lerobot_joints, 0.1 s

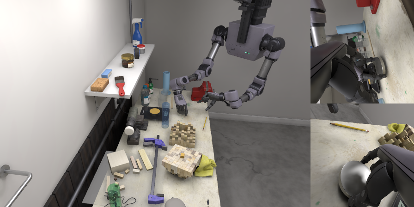R joints 36 -6 61 29 -81 -67, 603 -113 20, 0 0 -100, 35 94 0, 53, tips 15 1 124, 25 95 126, 5 45 63, -12 43 56, -28 40 51. L joints 5 -4 88 -120 64 40, 520 9 102, 79 -30 -53, 30 95 -9, 66, tips 15 8 124, 25 -101 126, 5 -43 74, -11 -40 66, -27 -38 59. Torso joints 702. Base. Camera 1697 774 941, -58 -63 -52, -74 67 1
{"right_j1.pos": 35.6, "right_j2.pos": -6.4, "right_j3.pos": 60.9, "right_j4.pos": 28.6, "right_j5.pos": -81.5, "right_j6.pos": -67.2, "right_grip.pos": 56, "right_thumb_x.pos": 15.1, "right_thumb_y.pos": 1.4, "right_thumb_z.pos": 124.4, "right_index_x.pos": 24.9, "right_index_y.pos": 94.8, "right_index_z.pos": 125.9, "right_middle_x.pos": 5.0, "right_middle_y.pos": 44.6, "right_middle_z.pos": 62.8, "right_ring_x.pos": -11.7, "right_ring_y.pos": 42.6, "right_ring_z.pos": 55.9, "right_little_x.pos": -27.8, "right_little_y.pos": 40.5, "right_little_z.pos": 50.7, "left_j1.pos": 4.8, "left_j2.pos": -4.4, "left_j3.pos": 88.3, "left_j4.pos": -120.2, "left_j5.pos": 64.4, "left_j6.pos": 39.8, "left_grip.pos": 68, "left_thumb_x.pos": 15.2, "left_thumb_y.pos": 8.5, "left_thumb_z.pos": 123.8, "left_index_x.pos": 25.5, "left_index_y.pos": -101.0, "left_index_z.pos": 125.8, "left_middle_x.pos": 5.0, "left_middle_y.pos": -43.4, "left_middle_z.pos": 74.2, "left_ring_x.pos": -11.3, "left_ring_y.pos": -39.9, "left_ring_z.pos": 66.1, "left_little_x.pos": -27.1, "left_little_y.pos": -37.7, "left_little_z.pos": 59.1, "t1.pos": 702.3, "forward.pos": 0.0, "left.pos": 0.0, "turn_left.pos": 0.0}

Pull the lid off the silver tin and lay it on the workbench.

{"right_j1.pos": 35.6, "right_j2.pos": -6.4, "right_j3.pos": 59.5, "right_j4.pos": 28.7, "right_j5.pos": -80.2, "right_j6.pos": -67.8, "right_grip.pos": 40, "right_thumb_x.pos": 18.5, "right_thumb_y.pos": 25.8, "right_thumb_z.pos": 123.5, "right_index_x.pos": 21.9, "right_index_y.pos": 71.3, "right_index_z.pos": 126.0, "right_middle_x.pos": 5.0, "right_middle_y.pos": 44.6, "right_middle_z.pos": 62.7, "right_ring_x.pos": -11.6, "right_ring_y.pos": 42.6, "right_ring_z.pos": 55.8, "right_little_x.pos": -27.6, "right_little_y.pos": 40.6, "right_little_z.pos": 50.7, "left_j1.pos": 4.8, "left_j2.pos": -4.4, "left_j3.pos": 88.3, "left_j4.pos": -120.2, "left_j5.pos": 64.5, "left_j6.pos": 39.8, "left_grip.pos": 69, "left_thumb_x.pos": 15.3, "left_thumb_y.pos": 8.6, "left_thumb_z.pos": 123.8, "left_index_x.pos": 25.7, "left_index_y.pos": -101.9, "left_index_z.pos": 125.4, "left_middle_x.pos": 5.0, "left_middle_y.pos": -44.1, "left_middle_z.pos": 73.4, "left_ring_x.pos": -11.3, "left_ring_y.pos": -39.9, "left_ring_z.pos": 66.1, "left_little_x.pos": -26.6, "left_little_y.pos": -37.4, "left_little_z.pos": 58.3, "t1.pos": 702.4, "forward.pos": 0.1, "left.pos": 0.0, "turn_left.pos": 0.0}
